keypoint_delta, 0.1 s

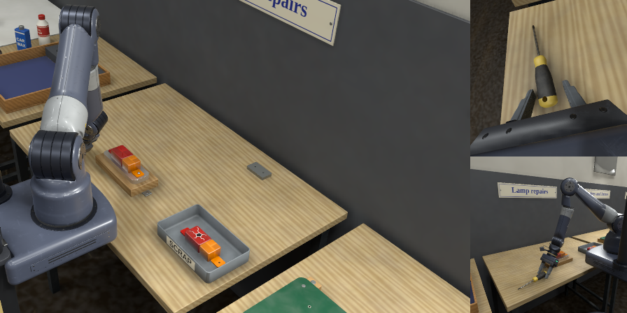R -461 1121 1570, -45 81 38, 65 0 76, 57. Base. Camera 1136, 4 57 82, 100 -8 0

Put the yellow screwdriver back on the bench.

R502495498497500496503500503 B500500500
